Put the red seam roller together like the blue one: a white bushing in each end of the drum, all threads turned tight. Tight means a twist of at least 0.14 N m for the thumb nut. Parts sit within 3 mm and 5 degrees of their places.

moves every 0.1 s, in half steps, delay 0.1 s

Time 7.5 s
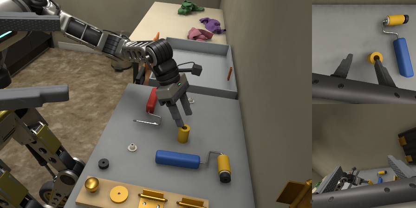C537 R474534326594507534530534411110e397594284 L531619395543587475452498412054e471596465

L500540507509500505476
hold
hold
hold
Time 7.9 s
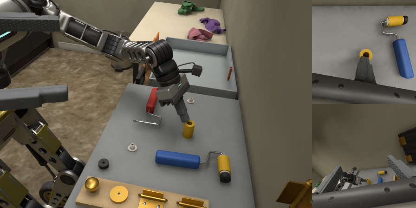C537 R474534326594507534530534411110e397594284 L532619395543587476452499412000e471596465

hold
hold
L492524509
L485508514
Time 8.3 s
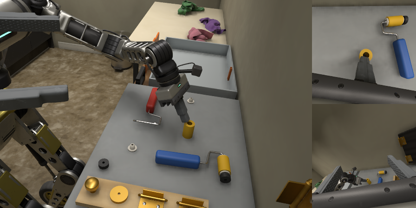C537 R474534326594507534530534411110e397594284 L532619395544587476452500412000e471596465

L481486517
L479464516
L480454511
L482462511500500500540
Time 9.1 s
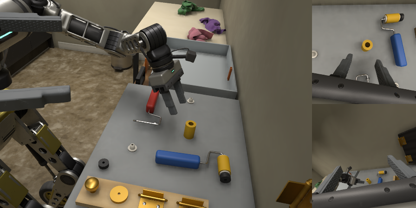C537 R475534326594507534530534411110e397593284 L525610399541588477452500412055e472593468

hold
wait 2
L514510487500500500492
L529522478500500500486
L533528475
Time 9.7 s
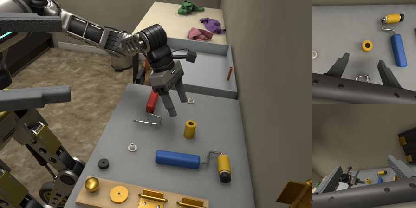C537 R475534326594507534530534411110e397594284 L527611398541588477452500412063e472593467

L531528479
L526532483
L521534487500500500496
L517536491
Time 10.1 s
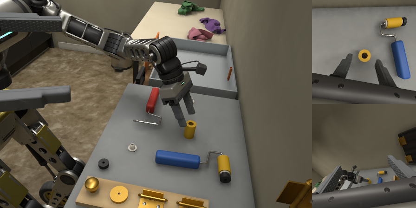C537 R475534326594507534530534411110e397594284 L533617393541588478452500412056e472593462

L514532492
L507520495
hold
L500500500
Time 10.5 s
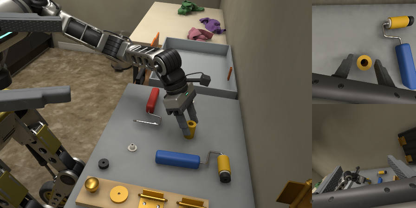C537 R475535326594507534530534411110e397594284 L536624392541589478452500412052e472594460

L500500500500500500460
L502500501500500500460
L500500500500500500460
hold
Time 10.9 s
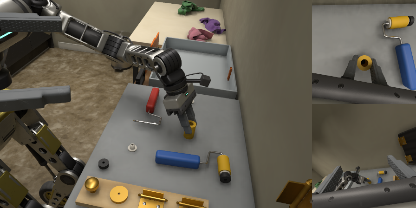C537 R475535326594507534530534411110e397594284 L536624392541589478452500412030e472594460

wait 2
L500480500500498500500
L501458503500496500500
L500438512500494500500e507480500
L498438527500492500500
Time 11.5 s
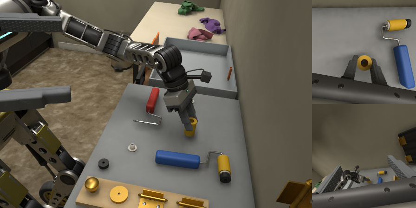C537 R475535326594507534530534411110e397594284 L536621392541588478453500412030e473592459

L496458558500490500500
L495486589500490500500
L495502604500490500500
L495504604500490500500
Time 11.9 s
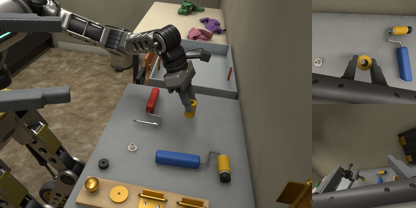C537 R475535326594507534530534411110e397594284 L536611404543588481459500409030e473591467

L495506604500490500500
L496506602500490500500
L494506594502490501500
L495508580502492501500e473508551
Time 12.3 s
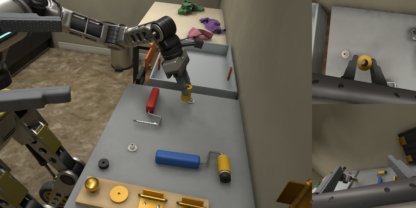C537 R475535326594507534530534411110e397594284 L535612426545588484466500406030e467593485

L497520554
L500530528500498500500
L500522512500498500500
hold
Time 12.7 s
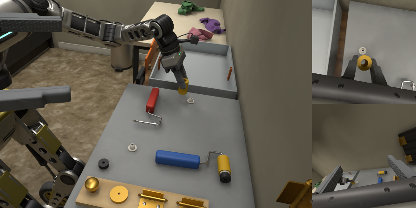C537 R475535326594507534530534411110e397594284 L534616439545588486470500405030e463595493

L500500500
hold
L504500498
L519500495
L534500490
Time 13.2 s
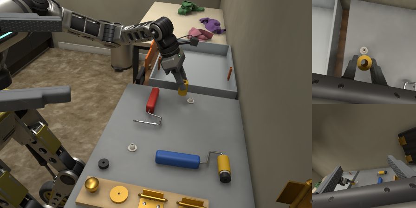C537 R475535326594507534530534411110e397594284 L535617439545588486471500404030e462595493

L538504487
L533506491500500500500
L519512495
L508518498
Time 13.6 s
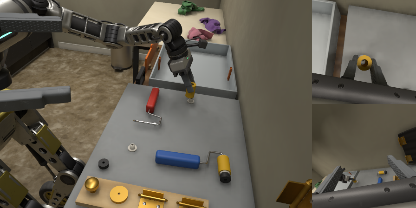C537 R475535326594507534530534411110e397594284 L541617437544589486470500404030e466594488

L503522499
L500520500
L500518500
L500516500
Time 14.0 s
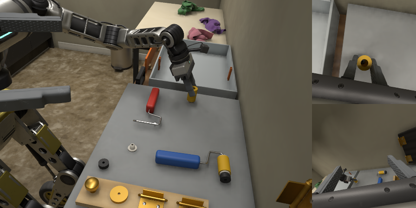C537 R475535326594507534530534411110e397594284 L543621437544589486470500404030e465595487

L500516500
L500522500
L500528500
L500534500
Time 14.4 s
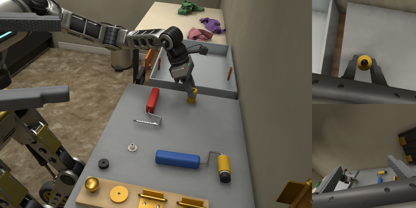C537 R474534326594507534530534411110e397594284 L543623437545588486470500404030e465596488

L500536500
hold
hold
L497516501
L496494500
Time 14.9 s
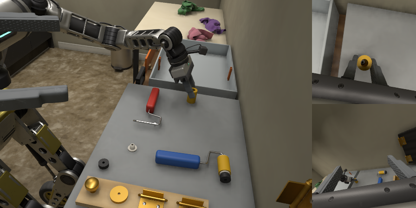C537 R474534326594507534530534411110e397594284 L543623437546587486471500404030e465596488

L490466494494502506500
R502500501500500500497 L481436485484504504500
R513510510504496500500 L471432478473504503500
R529522522510490503495 L462440473467506504500
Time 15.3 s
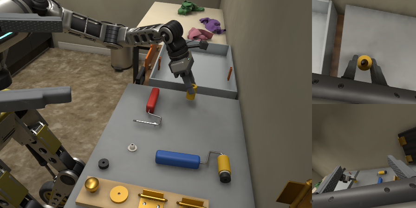C537 R475535326594507534530534411107e397594284 L541616435543588481469494405030e465594489

R545534533515486506500 L460452472465508505500
R555540541519484507494 L459460471463508504500
R562548548522480506500 L459468471463506504500e476528514
R568554553524478507493 L459474471463506504500
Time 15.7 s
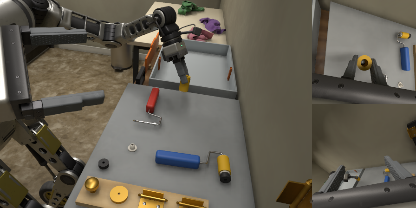C537 R484541333590506544537544418096e402599288 L532605429539581457465469411030e462596493

R567558555525478510500 L460480470463508504500
R559558557526480511494 L460482472466508503500
R544562560528482512500 L458482473466508503500
R525564561529484514494 L458482473465508505500
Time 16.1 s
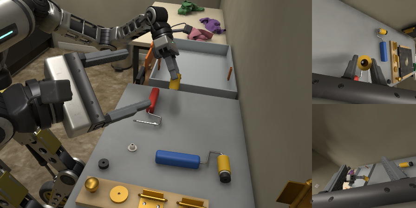C537 R497552343582503557545558432083e410608298 L524600424535569437463448423030e456602495

R502564561529486517500 L458482473463508504500
R485566563530488520494 L459482474463508504500
R469566565529492522500 L459482474465508505500
R461566563529494522494 L458480473465506505500
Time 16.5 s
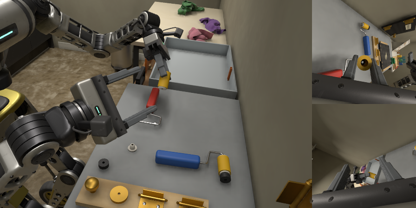C537 R500567358574497567543579456071e408618308 L514596418528548417461426445030e449610496

R457566563529492522500 L458480476464506502500
R457566563528492523495 L458480476464508502500e460544477
R462558566528492523500 L458480476465508505500e460542470
R471548566528492519497e459532562 L460480477465508505500e460540470
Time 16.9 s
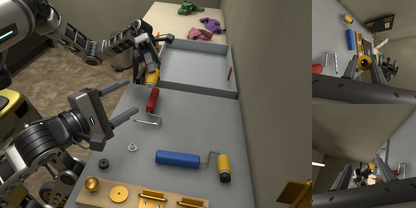C537 R491582372571494570531592477060e397628318 L505591412522525406461413468030e441618493

R487528566528490516500 L463482481467506504500
R501512563524490514500 L466484483471506502500
R509500552519490511500 L474486485476504502500
R509496540514492508500 L479490488480504502500
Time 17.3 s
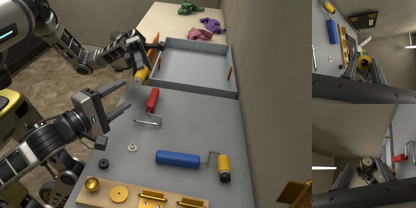C537 R488589387568488573519598498057e392634330 L497587408517502401463407492030e433626487

R506496522509496505500
L497498498
R500500500
hold
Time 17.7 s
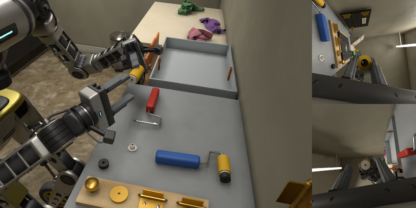C537 R489588392566485574515599506057e395635335 L494586407515493401464407501030e430628485

R501500503500500500496
R505498515
R509498528500502500492
R511496537
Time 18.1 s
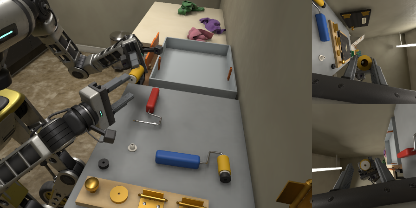C537 R490588393566485574515599506053e395635336 L494586407515493401464407501030e430628485

R511496537501502498497
R511496537
R509498533500502500500
R504498521
